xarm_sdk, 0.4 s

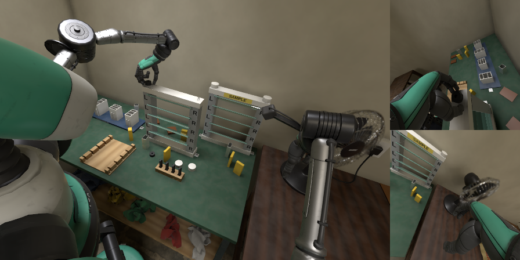R 600 -175 361, 1 -2 -100, 96 27 1, 66, tips 15 6 125, 23 87 126, 6 87 126, -10 40 66, -21 39 60. L 479 499 342, 2 0 -100, 84 -55 1, 34, tips 15 -22 124, 24 -71 125, 7 -71 125, -10 -40 66, -21 -39 59. Base. Camera 159 -281 721, 50 61 -62, 82 -57 10
right.set_servo_cartesian([599.5, -174.6, 360.6, 179.7, 1.6, 105.4])
right.set_gripper_position(580)
right.move_thumb(15.4, 6.4, 124.6)
right.move_index(23.5, 86.8, 125.7)
right.move_middle(6.0, 87.0, 125.8)
right.move_ring(-9.7, 40.1, 66.1)
right.move_little(-21.0, 39.0, 59.7)
left.set_servo_cartesian([478.5, 499.2, 342.2, 179.2, -0.8, 56.7])
left.set_gripper_position(303)
left.move_thumb(15.4, -22.0, 124.4)
left.move_index(23.7, -71.0, 125.3)
left.move_middle(6.6, -71.3, 125.5)
left.move_ring(-10.1, -40.4, 65.8)
left.move_little(-21.1, -39.1, 59.4)
base.move(0.0, 0.0, 0.0)

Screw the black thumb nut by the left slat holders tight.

right.set_servo_cartesian([598.9, -174.0, 360.8, 179.7, 1.6, 105.4])
right.set_gripper_position(579)
right.move_thumb(15.4, 6.5, 124.6)
right.move_index(23.9, 87.0, 125.7)
right.move_middle(6.4, 87.3, 125.8)
right.move_ring(-9.8, 40.2, 65.4)
right.move_little(-20.8, 39.0, 59.8)
left.set_servo_cartesian([477.6, 499.2, 340.8, 179.3, -0.3, 57.9])
left.set_gripper_position(297)
left.move_thumb(15.5, -21.2, 124.4)
left.move_index(24.2, -70.8, 125.3)
left.move_middle(6.6, -71.5, 125.4)
left.move_ring(-10.2, -40.4, 65.5)
left.move_little(-21.4, -39.5, 59.1)
base.move(-0.1, 0.0, 0.0)
